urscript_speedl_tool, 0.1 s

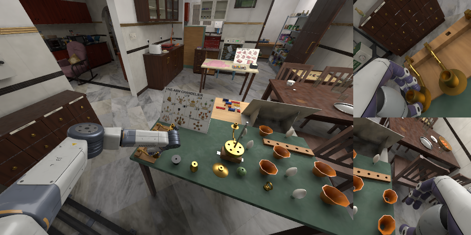R 628 299 187, 7 100 6, 76 -9 65, 34, tips 15 22 124, 24 71 125, 6 72 125, -10 40 66, -21 39 60. L -122 616 407, -6 100 1, 93 6 -36, 16, tips 14 -30 124, 24 -62 125, 6 -62 125, -10 -42 56, -22 -41 51. Base. Head 0 40. Camera 1477, 0 64 77, 100 0 0

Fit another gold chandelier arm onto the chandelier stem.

speedl(in_tool([0.000, 0.000, 0.000, 0.00, 0.00, 0.00]), a=5) # right
rq_move(164) # right
set_thumb([0.000, 0.000, 0.000]) # right
set_index([0.000, 0.000, 0.000]) # right
set_middle([0.000, 0.000, 0.000]) # right
set_ring([0.000, 0.000, 0.000]) # right
set_little([0.000, 0.000, 0.000]) # right
speedl(in_tool([-0.001, -0.001, -0.017, 0.07, -0.03, 0.00]), a=5) # left
rq_move(250) # left
set_thumb([-0.001, -0.016, -0.012]) # left
set_index([0.000, 0.000, 0.000]) # left
set_middle([0.000, 0.000, 0.000]) # left
set_ring([-0.009, -0.014, -0.011]) # left
set_little([0.000, 0.000, 0.000]) # left
set_base([0.000, 0.000, 0.00])
set_head([0.00, 0.00])
